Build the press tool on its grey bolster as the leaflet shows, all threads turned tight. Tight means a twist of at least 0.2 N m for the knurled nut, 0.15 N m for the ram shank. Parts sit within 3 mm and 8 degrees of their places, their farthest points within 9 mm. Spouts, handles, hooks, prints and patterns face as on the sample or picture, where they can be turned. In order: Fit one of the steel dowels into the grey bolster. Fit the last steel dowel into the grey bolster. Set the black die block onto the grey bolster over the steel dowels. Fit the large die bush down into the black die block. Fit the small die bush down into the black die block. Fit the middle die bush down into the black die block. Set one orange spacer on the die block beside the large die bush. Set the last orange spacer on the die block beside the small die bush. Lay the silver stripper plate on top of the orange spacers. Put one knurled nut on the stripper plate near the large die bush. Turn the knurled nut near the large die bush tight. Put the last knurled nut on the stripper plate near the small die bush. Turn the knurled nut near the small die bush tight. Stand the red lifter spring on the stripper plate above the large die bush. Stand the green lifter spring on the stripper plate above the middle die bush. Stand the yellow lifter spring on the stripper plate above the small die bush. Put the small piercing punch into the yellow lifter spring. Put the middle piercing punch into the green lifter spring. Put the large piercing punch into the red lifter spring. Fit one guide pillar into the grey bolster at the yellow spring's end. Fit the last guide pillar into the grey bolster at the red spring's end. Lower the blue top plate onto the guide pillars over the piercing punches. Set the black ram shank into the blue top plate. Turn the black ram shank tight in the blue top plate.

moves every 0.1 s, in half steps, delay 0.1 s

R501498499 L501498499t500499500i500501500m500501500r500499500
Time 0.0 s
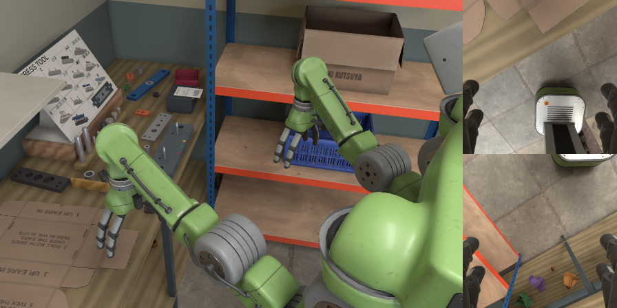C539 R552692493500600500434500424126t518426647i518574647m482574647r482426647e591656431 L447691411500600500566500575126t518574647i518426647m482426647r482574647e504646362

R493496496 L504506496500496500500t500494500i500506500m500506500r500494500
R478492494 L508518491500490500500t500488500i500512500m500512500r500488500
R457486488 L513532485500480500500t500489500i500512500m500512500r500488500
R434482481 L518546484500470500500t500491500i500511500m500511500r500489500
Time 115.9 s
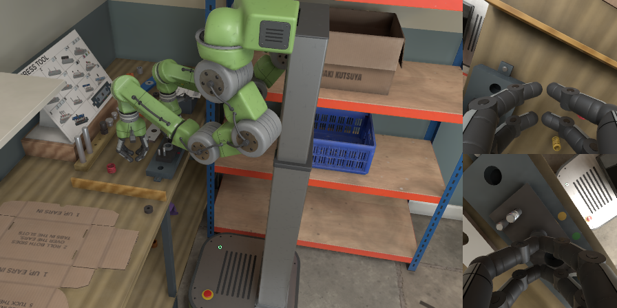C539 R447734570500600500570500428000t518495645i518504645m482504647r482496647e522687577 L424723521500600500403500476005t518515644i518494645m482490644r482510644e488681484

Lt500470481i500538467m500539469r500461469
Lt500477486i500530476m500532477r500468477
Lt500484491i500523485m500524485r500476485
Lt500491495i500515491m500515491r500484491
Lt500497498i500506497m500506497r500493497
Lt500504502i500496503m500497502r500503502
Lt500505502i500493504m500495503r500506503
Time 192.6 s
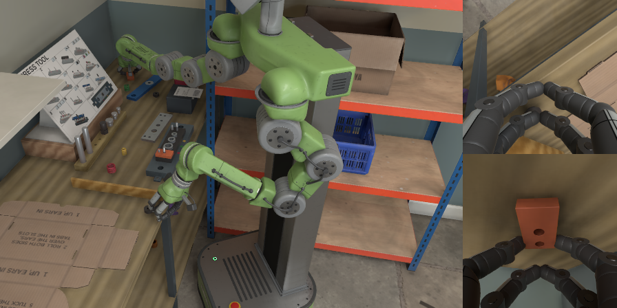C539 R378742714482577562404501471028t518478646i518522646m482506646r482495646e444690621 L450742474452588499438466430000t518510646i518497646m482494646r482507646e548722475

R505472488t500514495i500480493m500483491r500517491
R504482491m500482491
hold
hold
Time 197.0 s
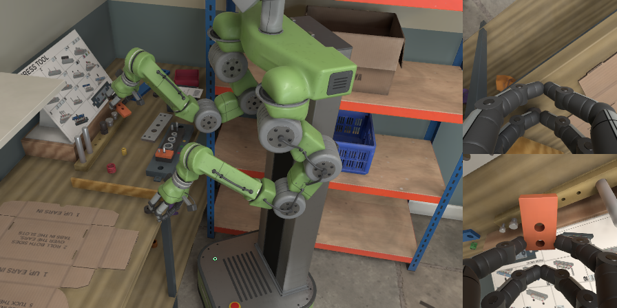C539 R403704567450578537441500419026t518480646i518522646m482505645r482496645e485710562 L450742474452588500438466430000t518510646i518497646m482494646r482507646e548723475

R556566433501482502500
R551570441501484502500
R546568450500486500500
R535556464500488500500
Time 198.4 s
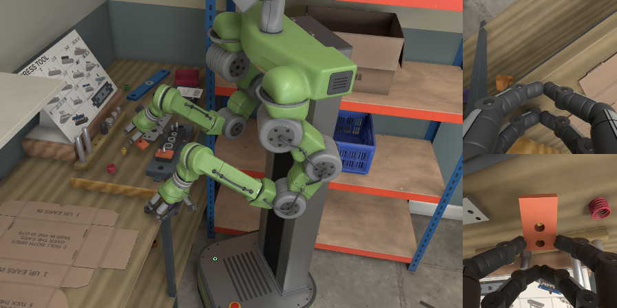C539 R417723552443577529454500411026t518480646i518522646m482505645r482496645e503721569 L450742474452588500438466430000t518510646i518497646m482494646r482507646e548723475

hold
hold
R503496501e500502500 L500496500e503490501
R503488501e497496499 L500488500e503484501
R502476499e499478498 L503478501e503476501
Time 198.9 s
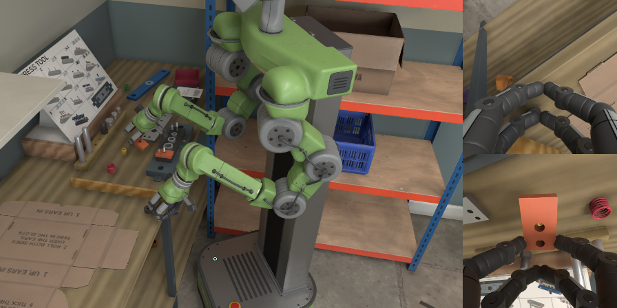C539 R416723552443577530454500411026t518480646i518522646m482505645r482496645e502720569 L450741474452588500438466430000t518510646i518497646m482494646r482507646e548721475

R502464499e500464500 L503466501e502466499
R502456499e500454500 L500454500e500454500
R502448499e499448498 L500446500e498448501
R501438502e496446497 L502440499e497448499
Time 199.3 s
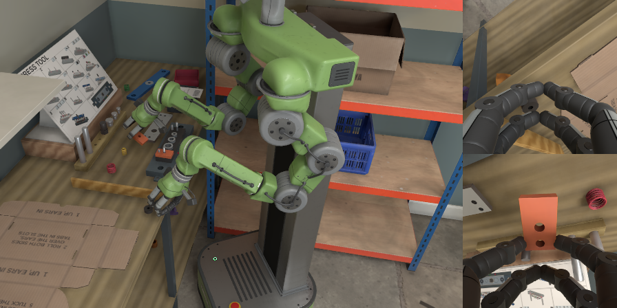C539 R416715552443577530454500411026t518480646i518522646m482505645r482496645e502711569 L450733474452588500438466430000t518510646i518497646m482494646r482507646e548712475

R501442502e496448497 L502442499e497450499
R503448501e497452499 L503448501e498452501
R502454499e500454500 L501454502e500454500
R502454499e500454500 L500456500e500456500
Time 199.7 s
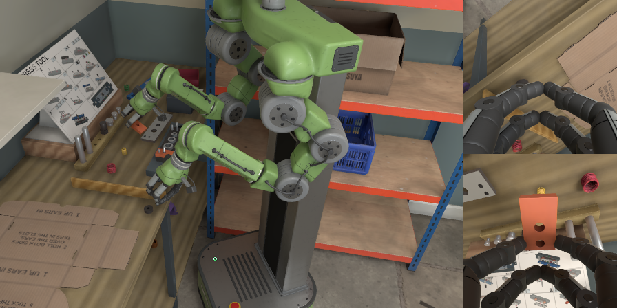C539 R416704552443577530454500411026t518480646i518522646m482505645r482496645e502703568 L450723474452588500438466430000t518510646i518497646m482494646r482507646e548704475

R500456500e500456500 L502458499e500456500
R501456502e500456500 L502456499e500456500
R503454501e500456500 L501454502e500456500
R503456501e500456500 L501456502e500458500
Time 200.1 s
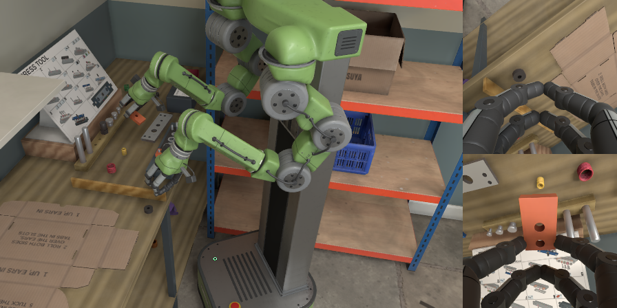C539 R416694552443577530454500411026t518480646i518522646m482505645r482496645e502691568 L450712474452588500438466430000t518510646i518497646m482494646r482507646e548692475

R502456499e500456500 L502456499e500458500
R502456499e500456500 L502458499e502458499
R502456499e500456500 L503458501e500456500
R501456502e500458500 L501458502e500458500
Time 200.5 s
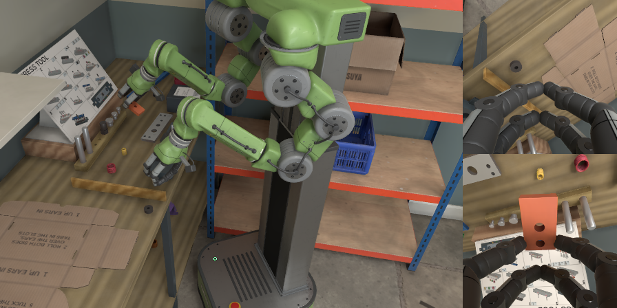C539 R416684552443577529454500411026t518480646i518522646m482505645r482496645e502682568 L450703474452588500438466430000t518510646i518497646m482494646r482507646e548683475

R501462502e501460502 L500462500e502460499
R503472501e505466504 L502472499e504464500
R502484499e504480503 L503486501e504478500
R502494499
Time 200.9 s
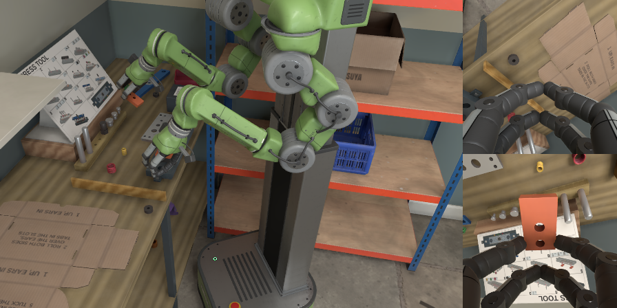C539 R416678552443577530454500411026t518480646i518522646m482505645r482496645e502676569 L450696474452588500438466430000t518510646i518497646m482494646r482507646e548677475

hold
hold
hold
Ri501459478 L502498499 B500500499
B501500492
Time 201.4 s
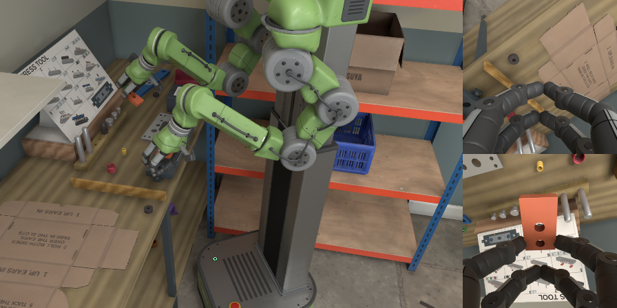C539 R416677552443577530454500411026t518480646i518522646m482505645r482496645e502675569 L450696474452588500438466430000t518510646i518497646m482494646r482507646e548676475

B502499480
B504499465
B505498452
B506498441
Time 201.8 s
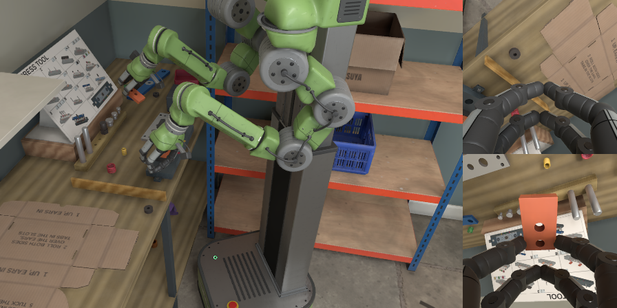C539 R418677560445577534447500415026t518479646i518522646m482505645r482496645e505675572 L445696480452588503433466434000t518510646i518497646m482494646r482507646e542676474

B507498433
B508498427
B508497425
B508497427
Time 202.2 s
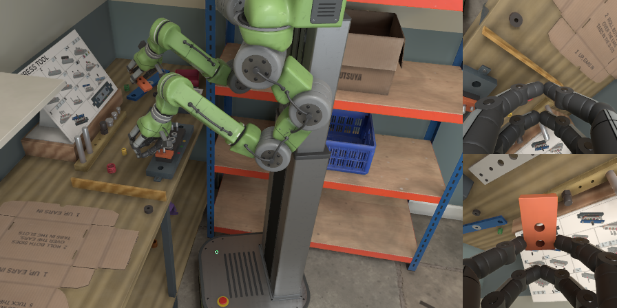C539 R422677580452577543433500425026t518479646i518522646m482505645r482496645e510675576 L435696496454588511422466447000t518510646i518497646m482494646r482507646e531676473

B507497432
B507498438
B506498448
B504499460
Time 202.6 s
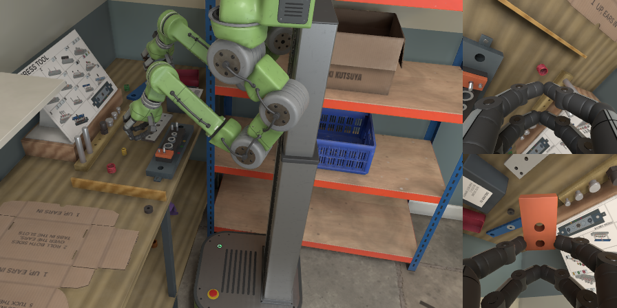C539 R432677603462577551420500441026t518479646i518522646m482505645r482496645e517675580 L428696518457588521413466464000t518510646i518497646m482494646r482507646e516676475

B502499474
B501500488
hold
hold
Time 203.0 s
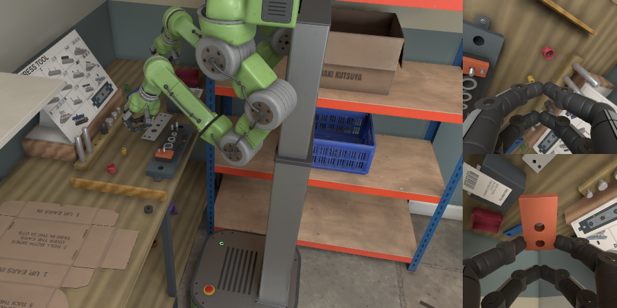C539 R437677612466577555415500448026t518479646i518522646m482505645r482496645e520675582 L426696527459588524410466472000t518510646i518497646m482494646r482507646e511676477

hold
hold
hold
E501501
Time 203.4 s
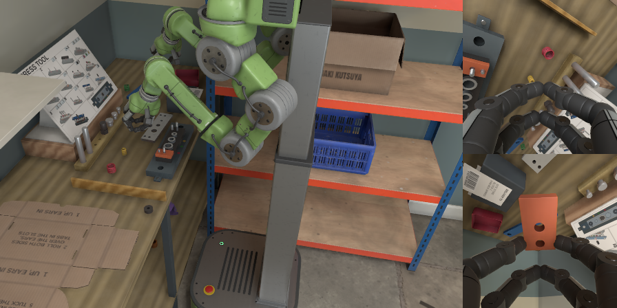C539 R437677611466577555415500448026t518479646i518522646m482505645r482496645e520675582 L426696527459588524410466472000t518510646i518497646m482494646r482507646e511676477

E516505
E545512
E577520
E600526
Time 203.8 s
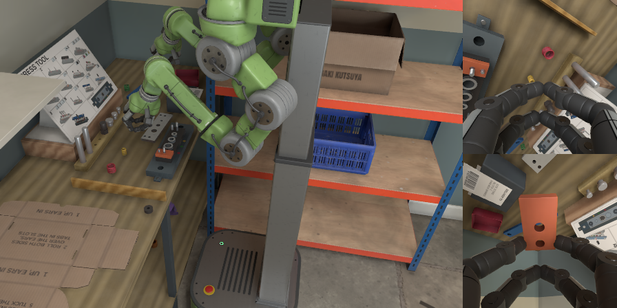C539 R437677611466577555415500448026t518479646i518522646m482505645r482496645e520675582 L426696527459588524410466472000t518510646i518497646m482494646r482507646e511676477

E603527
Rm500465474r500535474 E584522
Rm500466474r500534474 E552513
Ri500459477
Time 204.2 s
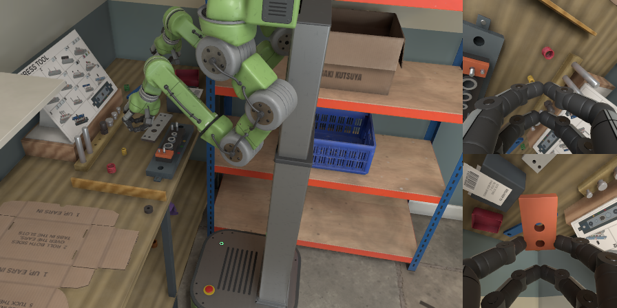C539 R437677611466577555415500448026t518479646i518522646m482505645r482495645e520675582 L426696527459588524410466472000t518510646i518497646m482494646r482507646e511676477

Rm500467474r500533474
Rm500468474r500532474
Rm500469475
Rr500531475
Rm500471476r500530476
R501502497499498498500m500469477
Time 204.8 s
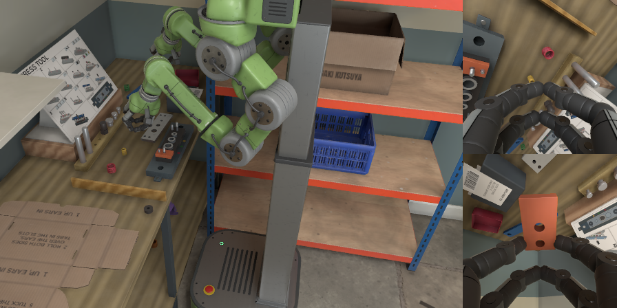C539 R437677611466577555415500448026t518479646i518522646m482505643r482496644e520675582 L426696527459588524410466472000t518510646i518497646m482494646r482507646e511676477

R503510492497494495500r500531477
R506520486496488491500m500468479r500532478
R508536476493480486500m500468478
R508548467490474480500m500467478r500533478
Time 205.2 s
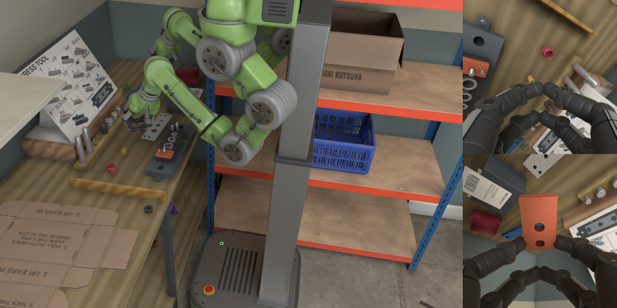C539 R438681609467580551418503442026t518479646i518522646m482505643r482496643e522675582 L426696527459588524410466472000t518510646i518497646m482494646r482507646e511676477

R509554464488470479500
R508556462488466479500m500466478r500534477
R510558462488464479500m500467478r500533477
R510560462487464482500m500466476r500535476
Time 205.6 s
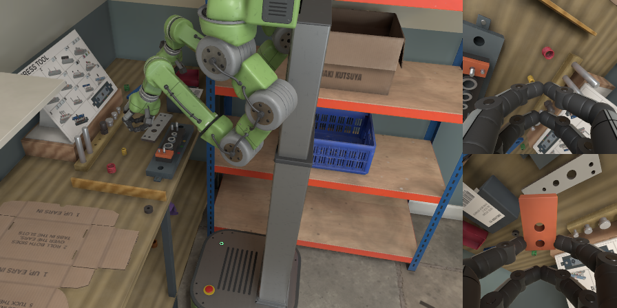C539 R439691602469587539432508427026t518479646i518522646m482505644r482495644e525676582 L426696527459588524410466472000t518510646i518497646m482494646r482507646e511676477

R510560462486464485500m500467476
R508558462486464485500i501459477m500465476
R508558462485464487500
R508560462486464489500
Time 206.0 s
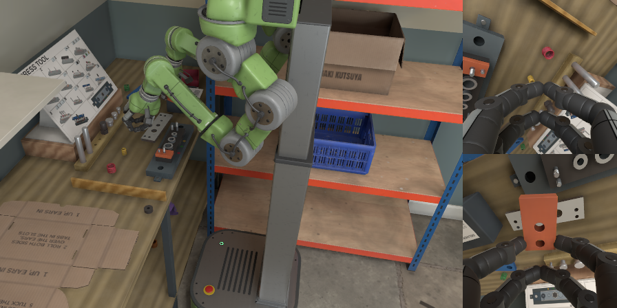C539 R441706592473594520458507409026t518479646i518522646m482505644r482496644e529678582 L426696527459588524410466472000t518510646i518497646m482494646r482507646e511676477

R509562464487464491500
R508560471488470493500
R505552484491484495500
R502538495496494497500
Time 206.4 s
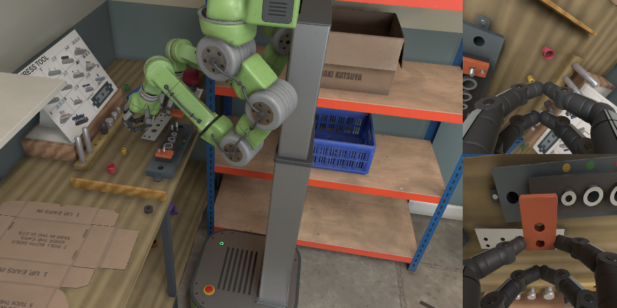C539 R443718585476597506479501402026t518479646i518522646m482505644r482495645e532680581 L426696527459588524410466472000t518510646i518497646m482494646r482507646e511676477

R502518499
hold
R502498499
hold
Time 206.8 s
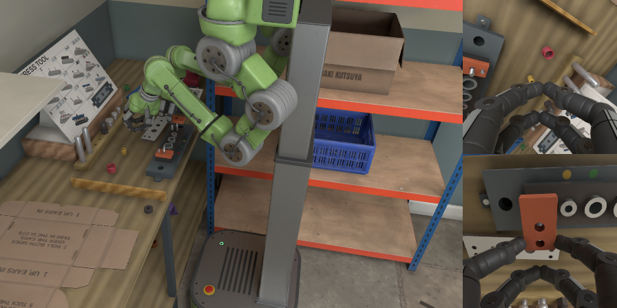C539 R443724585476597504482500402026t518479646i518522646m482505644r482495645e532681581 L426696527459588524410466472000t518510646i518497646m482494646r482507646e511676477

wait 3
R501502502
R499506503501500497500
R498508501
R500508500
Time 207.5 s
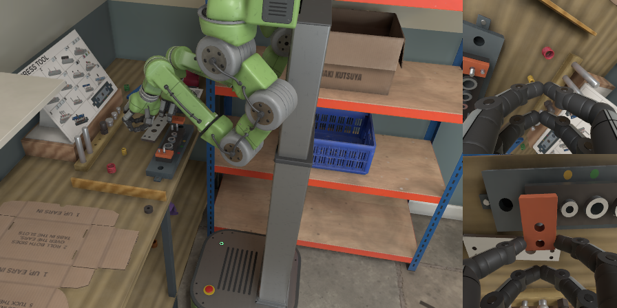C539 R443725585477597504482500402026t518479646i518522646m482505644r482495645e532681581 L426696527459588524410466472000t518510646i518497646m482494646r482507646e511676477

R502512499
R502516499
R500518500
R501518502
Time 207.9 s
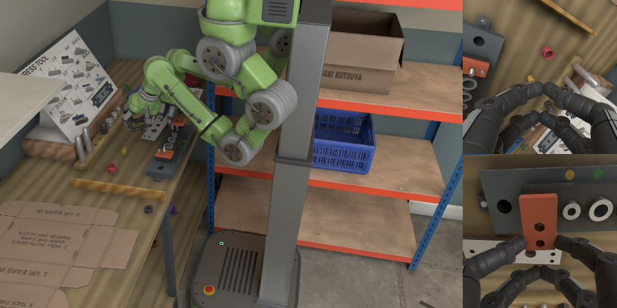C539 R443728585478597505482500402026t518479646i518522646m482505644r482495645e532682581 L426696527459588524410466472000t518510646i518497646m482494646r482507646e511676477

R502516499
R502512499
hold
hold
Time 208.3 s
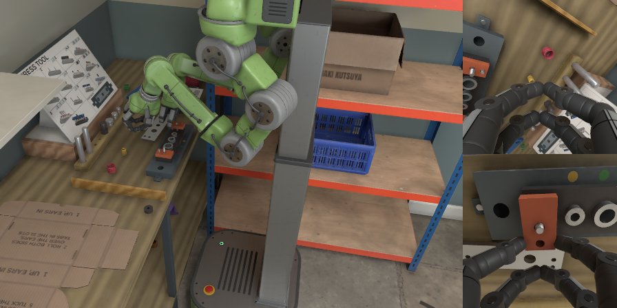C539 R443731585478597504482500402026t518480646i518522646m482505644r482495645e533683581 L426696527459588524410466472000t518510646i518497646m482494646r482507646e511676477

R500500500
hold
R500502500t500531484i501456473m500462471r500539470
R500508500t500533482i501453470m500460468r500541467
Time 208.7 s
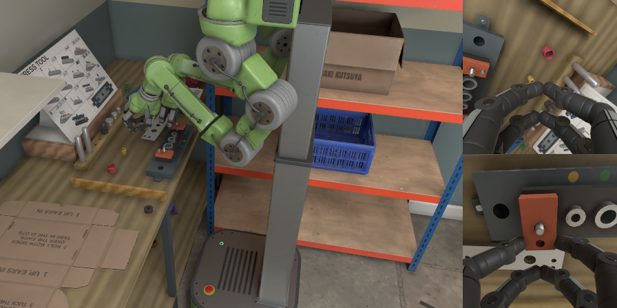C539 R443731585478597505482500402026t518480646i518522646m482505644r482495645e533683581 L426696527459588524410466472000t518510646i518497646m482494646r482507646e511676477

R502514499498502501500i501453470m500459467
R502518499i501453470r500541467
R500518500i501453470
R500512500i501452469
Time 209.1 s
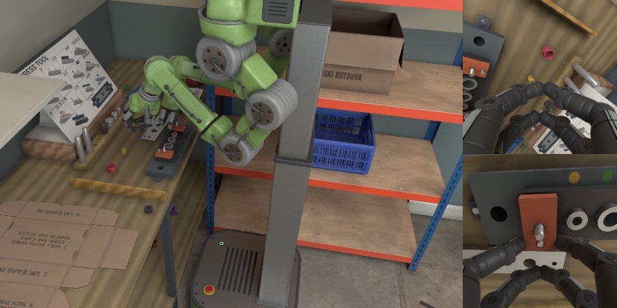C539 R443734585477597504481500402026t518480646i518522646m482504644r482496644e533683581 L426696527459588524410466472000t518510646i518497646m482494646r482507646e511676477

Ri501452469
hold
hold
R500500500
R500498500
R500496500
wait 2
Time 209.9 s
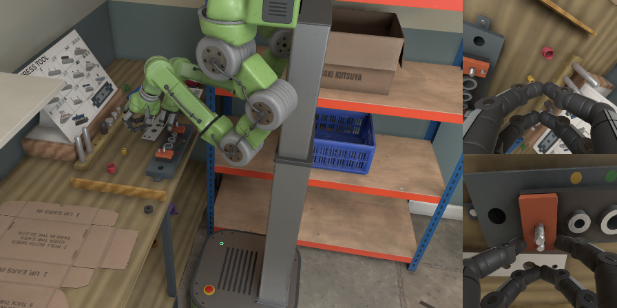C539 R443735585477597504481500402026t518480646i518522646m482504644r482496644e533683581 L426696527459588524410466472000t518510646i518497646m482494646r482507646e511676477

Rt500495499i500492497
Rt500483499i500512500
Rt500480498
Ri500513500
R503502501t500502501i500503500
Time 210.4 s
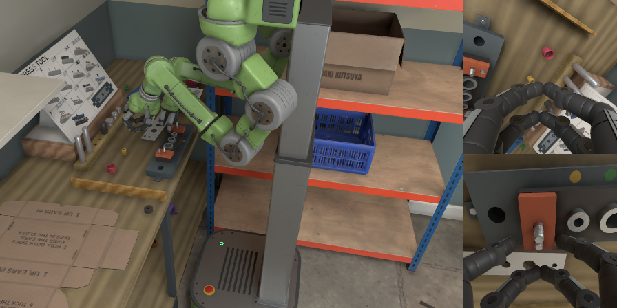C539 R442734585477597504481500402052t518463644i518530646m482504644r482496644e533683581 L426696527459588524410466472000t518510646i518497646m482494646r482507646e511676477

Rt500510502i500497500
Rt500511502i500495501
hold
hold
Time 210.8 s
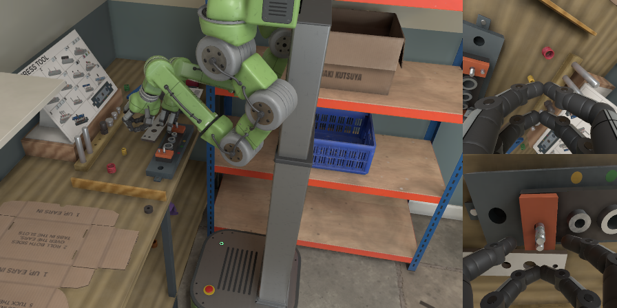C539 R443735585477597504481500402045t518469646i518530646m482504644r482496644e533683581 L426696527459588524410466472000t518510646i518497646m482494646r482507646e511676477

hold
Ri500499500
hold
R500498500
R500490500501500502500
R502482499
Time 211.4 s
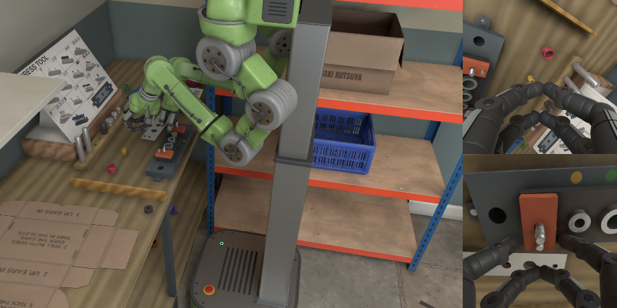C539 R443734585477597504481500402040t518472646i518528647m482504644r482496644e533683581 L426696527459588524410466472000t518510646i518497646m482494646r482507646e511676477

R502478499501500502500
R502478499501500502500
R500486500501500502500
hold
